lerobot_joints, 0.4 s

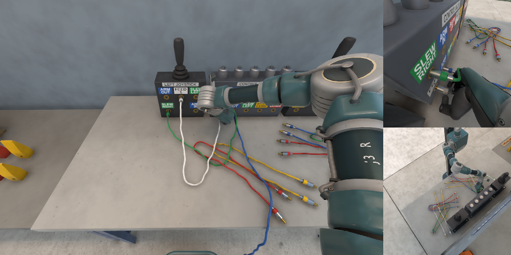R joints 104 24 -125 89 -112 78 -7, 654 -132 38, 50 15 -85, 0 -98 -18, 12, tips 18 28 107, 18 66 107, 6 44 73, -10 41 63, -22 40 56. Torso joints 659. Base. Head 0 47. Camera 134 -2 520, 68 0 -73, 0 -100 0
{"j1.pos": 103.8, "j2.pos": 23.5, "j3.pos": -124.8, "j4.pos": 88.8, "j5.pos": -112.1, "j6.pos": 77.9, "j7.pos": -6.7, "grip.pos": 12, "thumb_x.pos": 17.7, "thumb_y.pos": 28.0, "thumb_z.pos": 106.8, "index_x.pos": 17.6, "index_y.pos": 65.6, "index_z.pos": 107.3, "middle_x.pos": 6.5, "middle_y.pos": 43.6, "middle_z.pos": 73.4, "ring_x.pos": -10.3, "ring_y.pos": 41.0, "ring_z.pos": 63.0, "little_x.pos": -21.6, "little_y.pos": 39.8, "little_z.pos": 56.3, "t1.pos": 659.2, "forward.pos": 0.0, "left.pos": 0.0, "turn_left.pos": 0.0, "pan.pos": 0.0, "tilt.pos": 47.0}

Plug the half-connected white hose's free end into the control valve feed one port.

{"j1.pos": 104.0, "j2.pos": 23.6, "j3.pos": -125.1, "j4.pos": 90.1, "j5.pos": -112.5, "j6.pos": 78.3, "j7.pos": -6.2, "grip.pos": 14, "thumb_x.pos": 18.1, "thumb_y.pos": 27.3, "thumb_z.pos": 106.9, "index_x.pos": 16.8, "index_y.pos": 68.5, "index_z.pos": 107.6, "middle_x.pos": 6.5, "middle_y.pos": 43.6, "middle_z.pos": 73.9, "ring_x.pos": -10.2, "ring_y.pos": 40.9, "ring_z.pos": 65.8, "little_x.pos": -21.6, "little_y.pos": 39.9, "little_z.pos": 58.0, "t1.pos": 659.1, "forward.pos": 0.2, "left.pos": 0.0, "turn_left.pos": 0.0, "pan.pos": 0.0, "tilt.pos": 47.0}
